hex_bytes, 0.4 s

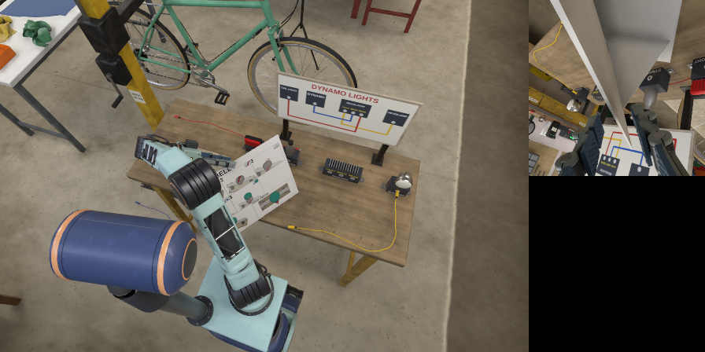R -173 941 567, 79 59 16, -51 49 70, 36. Base. Camera 2066, -4 88 47, 100 4 0

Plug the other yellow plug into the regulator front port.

7567F87607FA7EF816CC0800800800
